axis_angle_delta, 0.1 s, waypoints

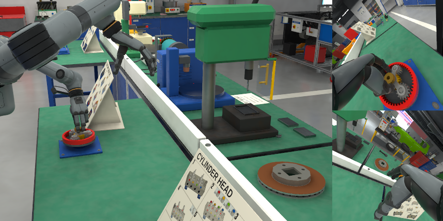R 480 -295 1256, 0 0 -100, 87 -50 0, 96, tips 17 -13 122, 29 106 123, 6 107 125, -18 107 121. L 412 141 917, 0 -1 -100, 7 100 -1, 33, tips 17 -23 124, 26 -73 125, 6 -71 124, -13 -40 61. Base. Camera -58 -1397 1559, 48 81 -34, 86 -52 -1

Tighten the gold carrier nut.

right position: 0.0 -0.1 -0.1; rotation: 0.50 -0.34 0.80 0.1
left position: -0.1 -0.2 0.1; rotation: -0.02 0.00 1.00 30.7; gripper: 3.6; thumb: 0.0 0.2 0.0; index: 0.0 0.0 0.0; middle: 0.0 -0.2 0.0; ring: 0.0 0.0 0.2
base: 0.0 0.0 0.0
